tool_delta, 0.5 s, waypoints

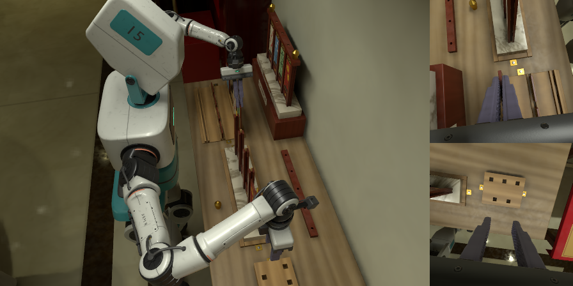R 105 933 417, 0 100 0, 15 0 -99, 40. L 49 1080 1144, 7 90 -43, -99 1 -14, 5. Base. Camera 2029, -4 76 65, 100 6 0

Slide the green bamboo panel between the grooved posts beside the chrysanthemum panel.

R500500500500500500500 L627516354499500500495 B500500500
